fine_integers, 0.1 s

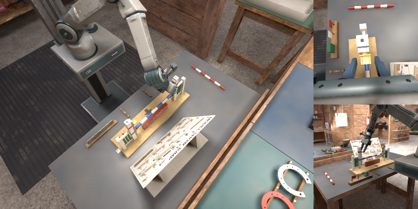R 618 166 964, 0 51 -86, 100 0 -1, 44. Base. Camera 933 -243 1686, -36 34 -87, 73 69 -3
61791,16605,96390,-19235,-19128,-5183,4403,0,0,0

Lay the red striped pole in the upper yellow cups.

61821,16535,96414,-19206,-19149,-5161,4403,-16,0,1
